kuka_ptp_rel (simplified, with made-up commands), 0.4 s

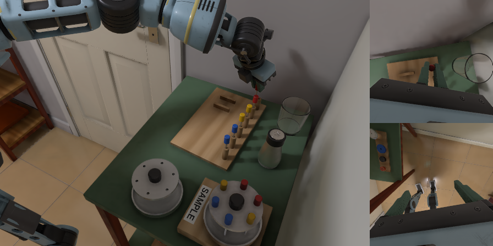R joints 20 -1 -15 114 0 -115 15, 359 -166 765, 0 0 -100, 0 -100 0, 110. L joints 112 30 -117 39 -89 61 -122, 711 448 948, 30 29 -91, 69 -73 -1, 13. Torso joints 463. Base. Camera 564 -220 1474, -8 68 -73, 99 10 -1

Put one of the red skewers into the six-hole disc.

L: PTP_REL {A1 6.47, A2 3.63, A3 0.70, A4 7.78, A5 -0.70, A6 3.55, A7 -2.19}
L: GRIP(0.0)
